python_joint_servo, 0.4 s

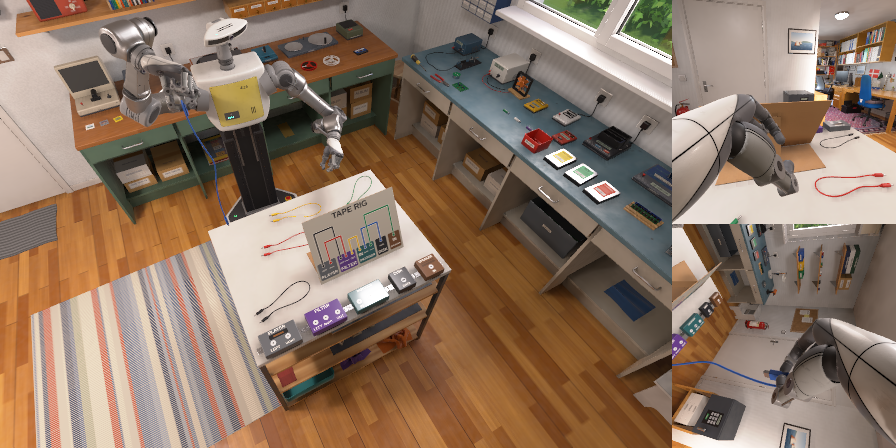R joints 109 46 -25 62 78 -89 -56, 742 -208 820, 78 -8 -62, 14 99 5, 0, tips 18 42 122, 19 60 123, 7 49 68, -11 47 60. L joints 3 41 -6 138 31 -55 58, 562 252 248, 39 -59 -71, -92 -16 -37, 14, tips 16 -29 122, 18 -72 124, 7 -47 80, -11 -44 71. Torso joints 798. Base. Camera 1685 -165 1408, -56 23 -79, 40 92 -2
right.servo_j([1.894, 0.809, -0.440, 1.090, 1.356, -1.555, -0.969])
right.gripper.move(0.000)
right.move_thumb(0.018, 0.042, 0.122)
right.move_index(0.019, 0.060, 0.123)
right.move_middle(0.007, 0.049, 0.068)
right.move_ring(-0.011, 0.047, 0.060)
left.servo_j([0.048, 0.718, -0.113, 2.417, 0.544, -0.967, 1.012])
left.gripper.move(0.014)
left.move_thumb(0.016, -0.029, 0.122)
left.move_index(0.018, -0.072, 0.124)
left.move_middle(0.007, -0.047, 0.080)
left.move_ring(-0.011, -0.044, 0.071)
torso.move(0.798)
base.move(0.000, 0.000, 0.000)

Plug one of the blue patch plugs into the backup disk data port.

right.move_thumb(0.015, 0.053, 0.118)
right.move_index(0.021, 0.049, 0.118)
left.move_middle(0.007, -0.048, 0.081)
